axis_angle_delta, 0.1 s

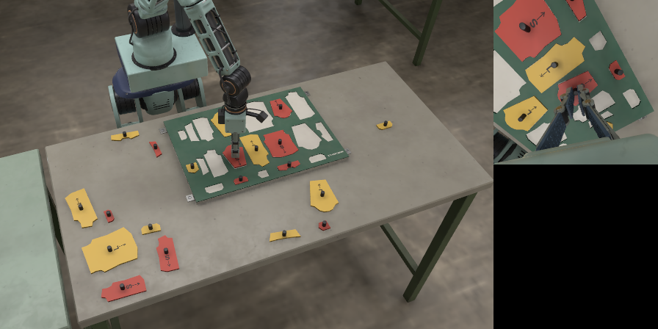R 413 150 33, 0 0 -100, 94 -35 0, 10. Base. Camera 1439 -222 1222, -61 24 -76, 35 93 2

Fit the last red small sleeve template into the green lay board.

position: 0.0 0.0 -0.4; gripper: 0.0
base: 0.0 0.0 0.0
